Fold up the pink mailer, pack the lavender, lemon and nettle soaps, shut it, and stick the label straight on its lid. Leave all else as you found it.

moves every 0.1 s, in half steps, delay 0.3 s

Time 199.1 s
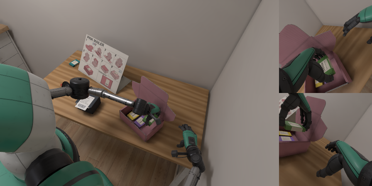C549 R572714357488587548515453587089t515495624i521599626m504599625r488599622l472597606e525675247 L531706377499600500431500428076t516497625i521406625m504406625r488407622l472410609e435663391

L500506500500502500500
L504544508500506500500
L505588516500508500500
L503610514500506500500
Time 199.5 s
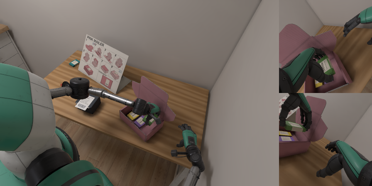C549 R571714357489587548515454587089t515495624i521599626m504599625r488599622l472597606e525675247 L531706377500600500431500428076t515497625i521406625m504406625r488406622l472410609e435663391

L502608506e495534482
L500582500e499524484
L500552498e499516488
L500532498
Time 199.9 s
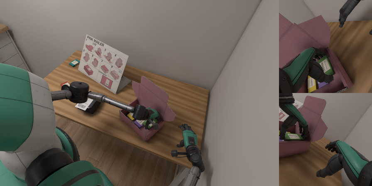C549 R571714357489587548515454587089t515495624i521599626m504599625r488599622l472597606e525675247 L532727380499600500428500431076t515497625i521406625m504406625r488406622l472410609e433671388

L498524500
L498514500
hold
hold
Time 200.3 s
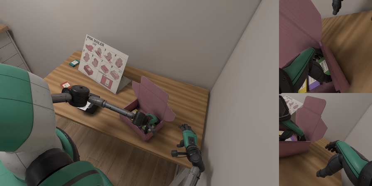C549 R572714357489587548515454587089t515495624i521599626m504599625r488599622l472597606e525675247 L532736380500600500428500431076t515497625i521406625m504406625r488406622l472410609e433673386

Lt500490500i500506501m500503500
Lt500497500i500502500m500501500r500501500
Lt500501500i500499500m500499500r500499500l500499500
Lt500501500m500498500r500498500l500498500
Lt500501500i500498500m500498500r500498500
Lt500502500i500498500m500497500r500497500l500498499
Lt500506500i500496500m500496500r500496500l500494498
